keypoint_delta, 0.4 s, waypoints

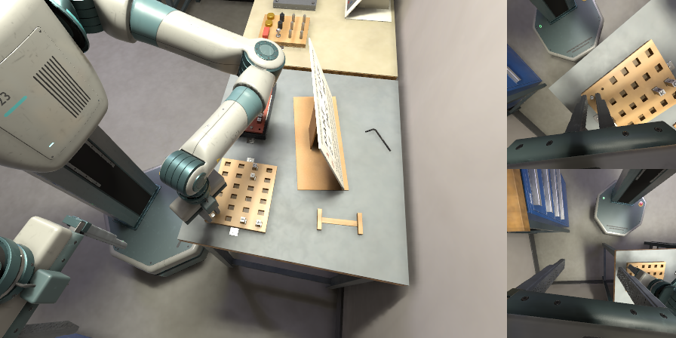R -294 466 29, 0 100 0, 37 0 93, 128. L -155 700 219, 0 100 0, 67 0 74, 20. Base. Camera 1540, -5 89 45, 100 5 0

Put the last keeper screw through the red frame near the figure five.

R500500500500500500500500500 L500510500500501499500500500 B500500500
